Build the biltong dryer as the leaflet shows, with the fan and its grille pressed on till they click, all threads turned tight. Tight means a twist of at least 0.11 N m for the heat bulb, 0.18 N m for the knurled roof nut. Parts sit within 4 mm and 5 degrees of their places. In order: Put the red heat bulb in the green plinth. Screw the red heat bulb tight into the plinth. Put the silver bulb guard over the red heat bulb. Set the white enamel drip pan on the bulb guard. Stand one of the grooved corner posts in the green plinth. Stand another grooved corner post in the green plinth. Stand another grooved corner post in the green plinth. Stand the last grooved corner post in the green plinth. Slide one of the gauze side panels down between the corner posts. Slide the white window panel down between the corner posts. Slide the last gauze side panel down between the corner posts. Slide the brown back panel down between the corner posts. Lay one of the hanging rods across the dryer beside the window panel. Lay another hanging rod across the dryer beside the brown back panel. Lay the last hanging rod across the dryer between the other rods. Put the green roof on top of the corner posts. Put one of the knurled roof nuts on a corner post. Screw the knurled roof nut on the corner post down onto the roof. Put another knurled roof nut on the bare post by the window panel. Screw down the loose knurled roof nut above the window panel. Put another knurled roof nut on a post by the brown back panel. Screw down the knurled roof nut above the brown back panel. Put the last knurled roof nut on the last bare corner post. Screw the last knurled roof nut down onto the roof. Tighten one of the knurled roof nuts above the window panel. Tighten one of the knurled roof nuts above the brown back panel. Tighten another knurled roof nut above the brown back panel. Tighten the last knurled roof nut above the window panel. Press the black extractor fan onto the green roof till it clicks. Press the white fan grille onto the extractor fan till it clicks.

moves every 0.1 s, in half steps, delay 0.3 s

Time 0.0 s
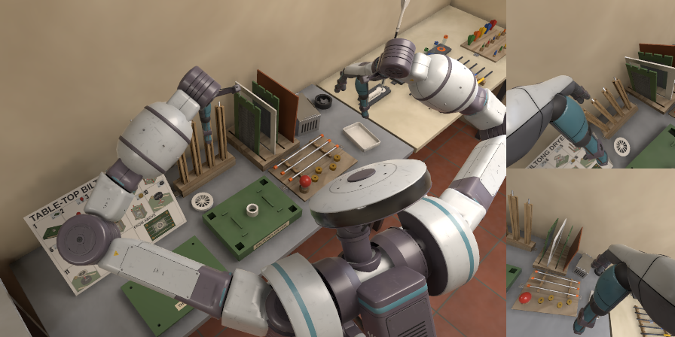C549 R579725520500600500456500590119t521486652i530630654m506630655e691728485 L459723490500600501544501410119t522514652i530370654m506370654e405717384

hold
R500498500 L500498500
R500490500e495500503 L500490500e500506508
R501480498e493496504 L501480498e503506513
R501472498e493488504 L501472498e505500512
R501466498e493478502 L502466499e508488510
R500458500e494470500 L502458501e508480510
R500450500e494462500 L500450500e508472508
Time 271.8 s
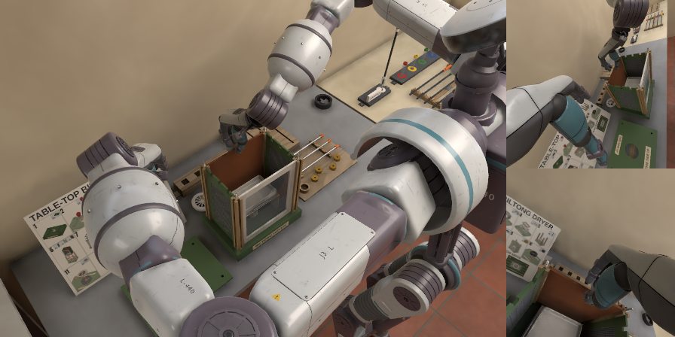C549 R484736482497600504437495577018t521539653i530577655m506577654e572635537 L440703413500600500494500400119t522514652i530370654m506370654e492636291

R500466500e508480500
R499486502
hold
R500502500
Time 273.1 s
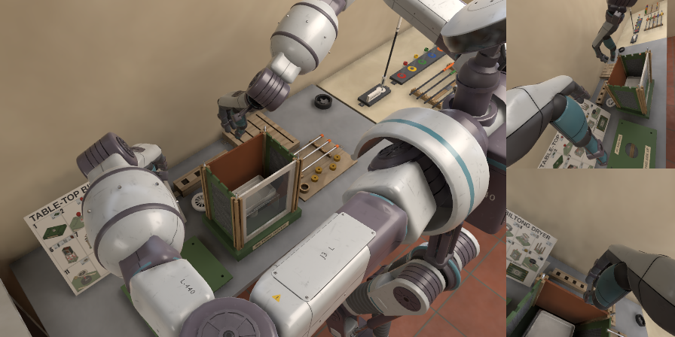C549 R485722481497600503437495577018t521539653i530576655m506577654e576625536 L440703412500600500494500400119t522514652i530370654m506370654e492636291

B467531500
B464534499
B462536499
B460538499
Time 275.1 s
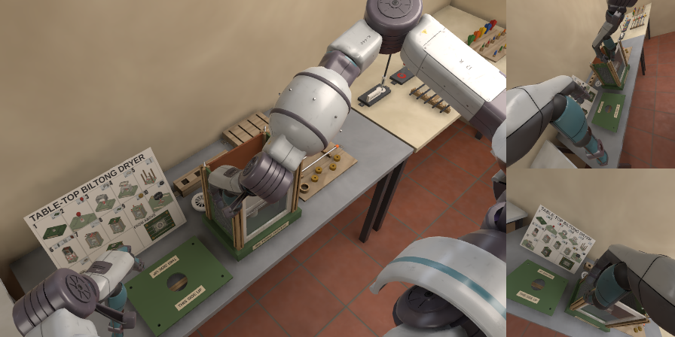C549 R482722412497600504438495578018t521539653i530576655m506577654e574625466 L437703343500600500493500400119t522514652i530370654m506370654e488636221

hold
hold
R508502517t500501500
R518504534502500501500
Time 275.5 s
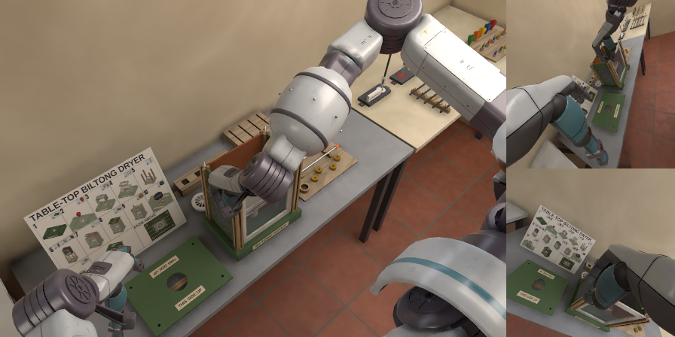C549 R482721411497600504437495578018t521539653i530576655m506577654e574625466 L437703343500600500493500400119t522514652i530370654m506370654e488636221

R536506561503500503500e550496538
R551508583e572494550
R563510605503498503500e596496560
R568512619503498503500e610500562
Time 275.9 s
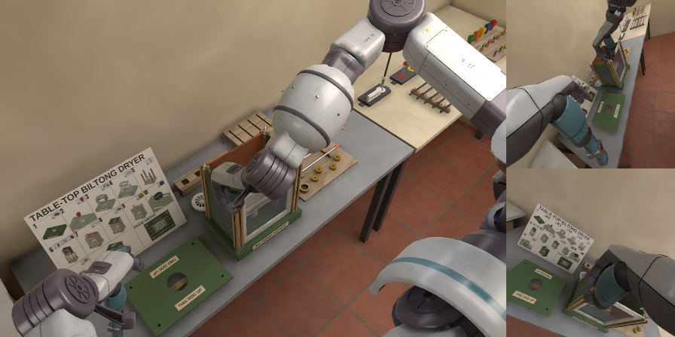C549 R484722416497600505437494578017t521540653i530576655m506577654e577625468 L437703343500600500493500400119t522514652i530370654m506370654e488636221

R572514626505498505500e619502560
R572516626505500505500e620506556
R573516623505500503500e622508548
R571512624505500503500e624508541
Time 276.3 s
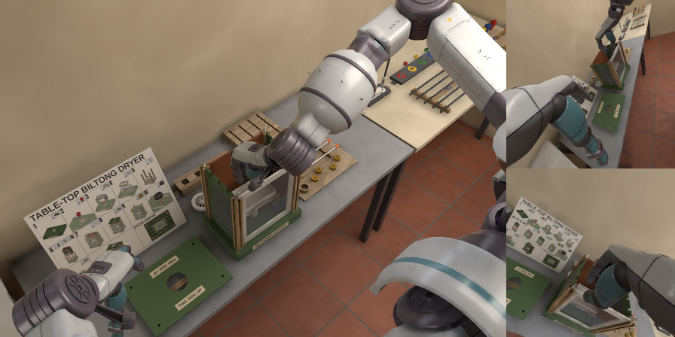C549 R497724438494600507437491577017t521540653i530576655m506577654e594624479 L437703343500600501493501400119t522514652i530370654m506370654e488636221

R571510624505498503500e626510533
R573516624505498503500e625516528
R571514624505498503500e625520520
R571512624505500505500e634546518
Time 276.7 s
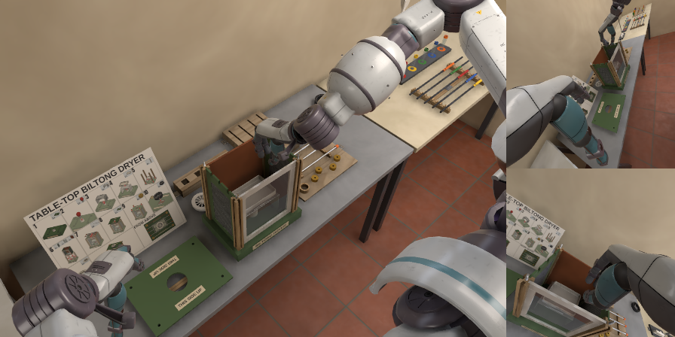C549 R511727463490599511437486576017t521540653i530576655m506577654e619625489 L437703343500600501493501400119t522514652i530370654m506370654e488636221

R571512624505500505500e639566514
R575520625505500503500e634576508
R572514626507498506500e619552496
R571522624505498505500e602534489
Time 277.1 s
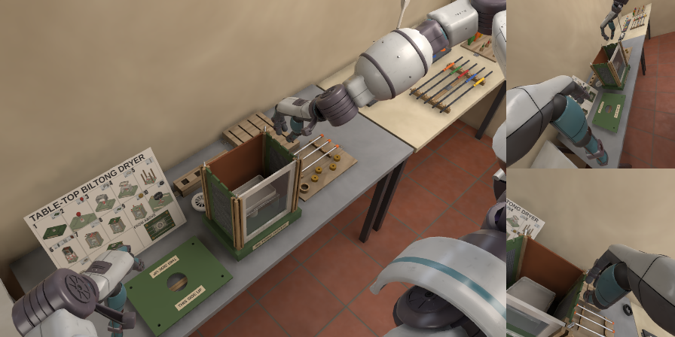C549 R525729489488598514436481575017t521540653i530576655m506577654e645630494 L437703343500600501493501400119t522514652i530370654m506370654e488636221

R568536619505498505500e582534488
R564554612505500503500e571558490
R557582598505500503500
R548602585
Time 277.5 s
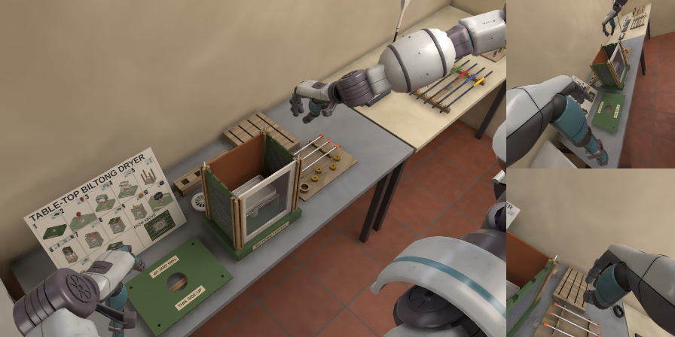C549 R540733514484597517436477573017t521540653i530576655m506577654e670641494 L438703343500600500493500400119t522514652i530370654m506370654e488636221

R533622562503500503500
R521636539503500503500e485572502
R511644515e470578503
R501642504e464582503
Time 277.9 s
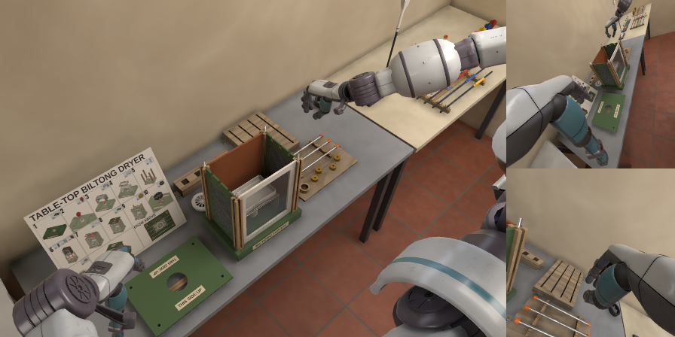C549 R551750534483597520436474572017t521540653i530576655m506577654e681653493 L437703343500600500493500400119t522514652i530370654m506370654e488636221

R499634498e463582501
R497618495e466576497
R496582499e477556494
R497556495e483540495
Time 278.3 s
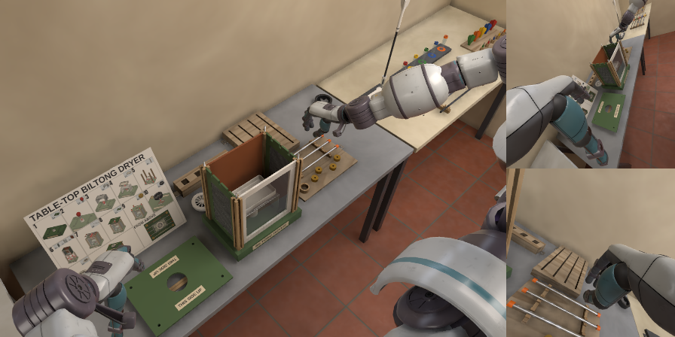C549 R553778538482596520436473572017t521540653i530576655m506577654e676668493 L437703343500600500493500400119t522514652i530370654m506370654e488636221

R499530496e492522498
Re496508499
hold
hold
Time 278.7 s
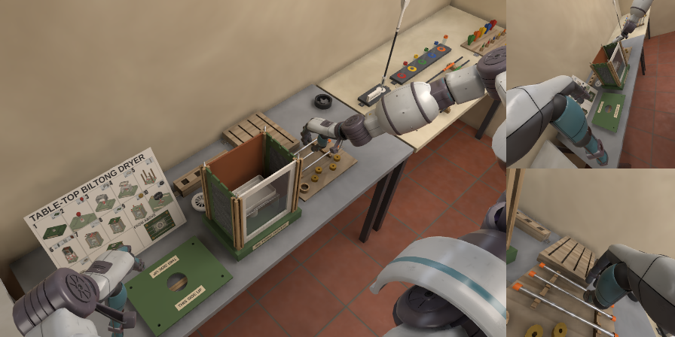C549 R553794538482596521436473572017t521540653i530576655m506577654e671679493 L437703343500600500493500400119t522514652i530370654m506370654e488636221

hold
hold
hold
R500500500
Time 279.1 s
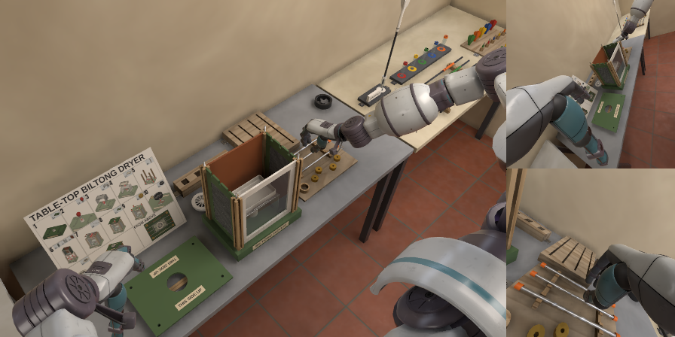C549 R553795537482596521436472572017t521540653i530576655m506577654e670680492 L437703343500600500493500400119t522514652i530370654m506370654e488636221

hold
R498508501
R493524502
R489544501
R489560503e472540495
R491562504e473540493
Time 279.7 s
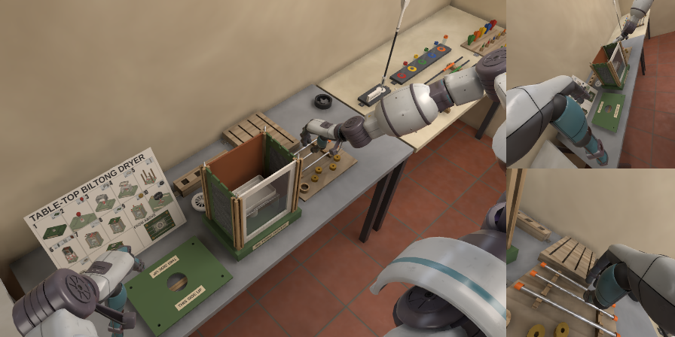C549 R552795538482596521436472572017t521540653i530576655m506577654e670681492 L437703343500600500493500400119t522514652i530370654m506370654e488636221

R496550501e481534493
R500530500e491522494
Re497510497
hold
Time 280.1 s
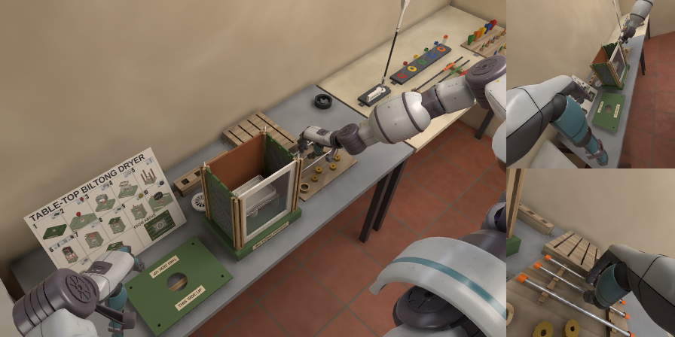C549 R550806538482596520436473572017t521540653i530576655m506577654e665688491 L437703343500600500493500400119t522514652i530370654m506370654e488636221

hold
R500502500
Rt501500500i500499500m500498500
Rt501504500i500495500m500495500
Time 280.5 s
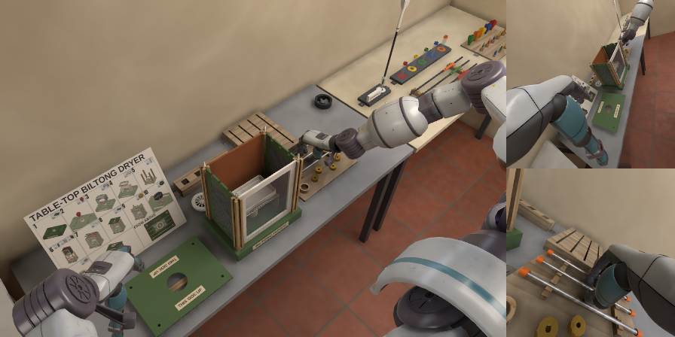C549 R550809538482596521436472572016t521540653i530576655m506577654e663691491 L437703343500600500493500400119t522514652i530370654m506370654e488636221

hold
Ri500495500m500495500
Rt500498500i500495500m500495500
Ri500495500m500495500
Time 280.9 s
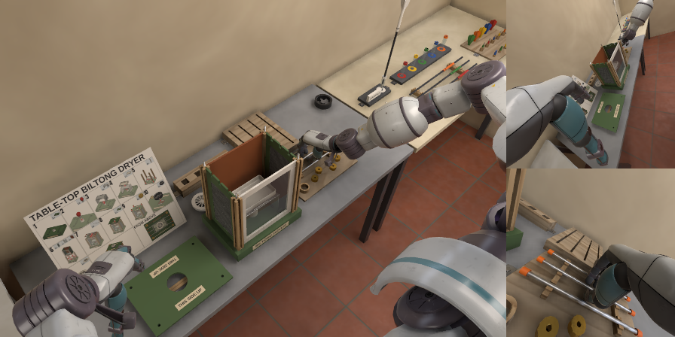C549 R550810538482596521436473572011t521542653i530574655m506574654e663691491 L437703343500600500493500400119t522514652i530370654m506370654e488636221

Ri500494500m500495500
Rt500503499i500498499m500500499
Rt501510498i500496498m500499499
Rt502517495i499493496m500498498
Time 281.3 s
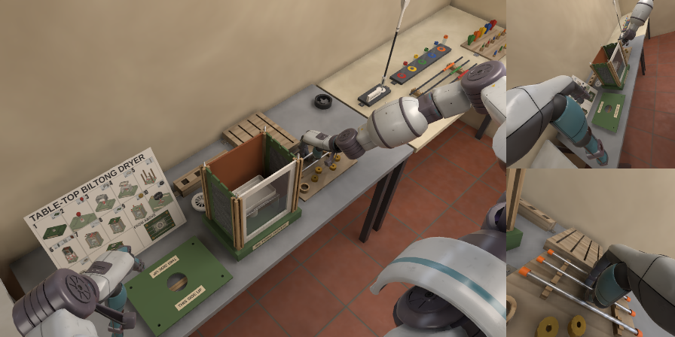C549 R550809538482596521436472572006t521542653i530568655m506568655e663691491 L437703343500600500493500400119t522514652i530370654m506370654e488636221

Ri499491496m501496498
Ri499490496m501494497
hold
Rt501514496m500495498
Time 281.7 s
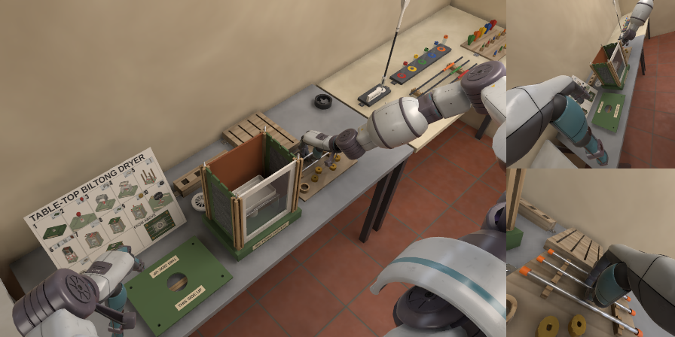C549 R550810538482596521436473572003t522545652i530568654m505569654e663691491 L437703343500600500493500400119t522514652i530370654m506370654e488636221

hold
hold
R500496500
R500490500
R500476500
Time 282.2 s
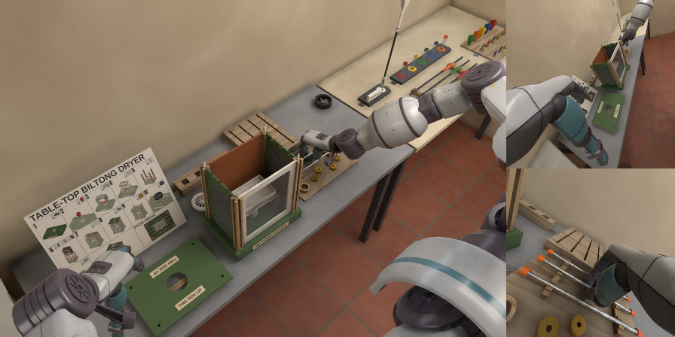C549 R550810538482596521436472572003t521545652i529568654m506568654e663691491 L437703343500600500493500400119t522514652i530370654m506370654e488636221

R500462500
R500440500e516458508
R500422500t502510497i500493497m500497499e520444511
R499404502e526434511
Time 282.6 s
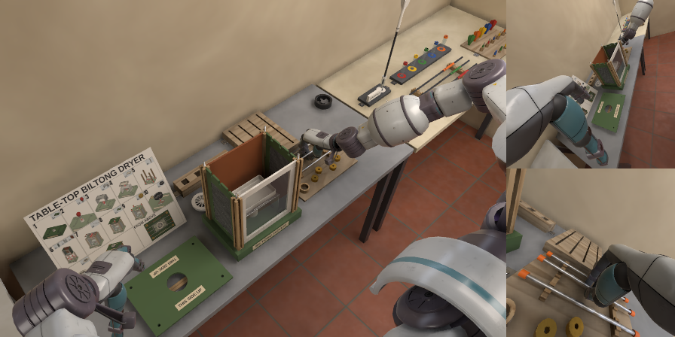C549 R550807538482596521436472572000t522548652i529565653m506567654e664690491 L437703343500600500493500400119t522514652i530370654m506370654e488636221

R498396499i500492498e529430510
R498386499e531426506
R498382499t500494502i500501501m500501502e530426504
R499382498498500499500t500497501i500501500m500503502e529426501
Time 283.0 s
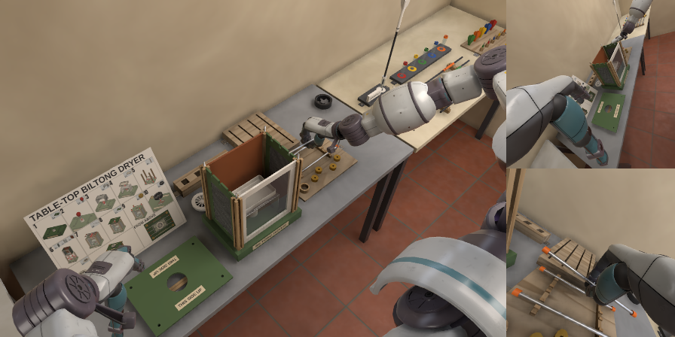C549 R550790538482596521436472572000t521551651i529564653m506563652e669680493 L437703343500600500493500400119t522514652i530370654m506370654e488636221

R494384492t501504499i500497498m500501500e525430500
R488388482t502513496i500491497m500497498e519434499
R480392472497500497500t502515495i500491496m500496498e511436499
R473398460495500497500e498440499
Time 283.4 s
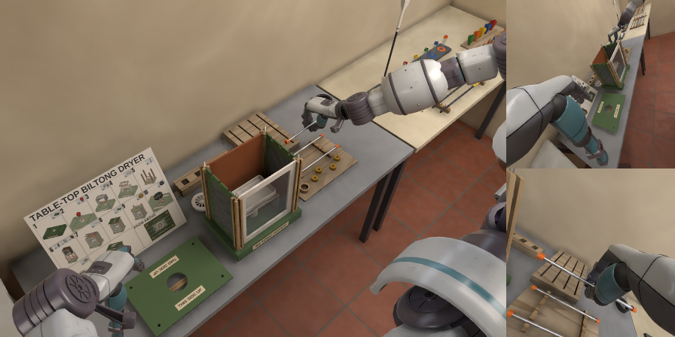C549 R550767538481596521436472572000t521548652i529565654m506565654e675665494 L437703343500600500493500400119t522514652i530370654m506370654e488636221

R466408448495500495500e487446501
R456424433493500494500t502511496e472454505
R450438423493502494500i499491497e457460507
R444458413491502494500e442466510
